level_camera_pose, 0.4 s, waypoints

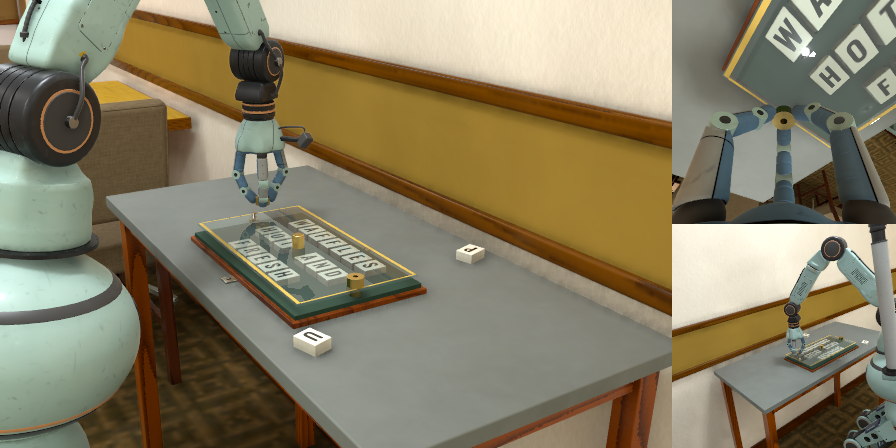R -138 430 1342, 0 100 0, -77 0 -64, 20, tips 0 -19 146, 16 9 146, -15 8 146. Base. Camera 498, 0 34 94, 100 0 0
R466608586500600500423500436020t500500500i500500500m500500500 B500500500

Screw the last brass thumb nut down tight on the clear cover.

R462609582499600499434499425005t500511496i486493493m514492493
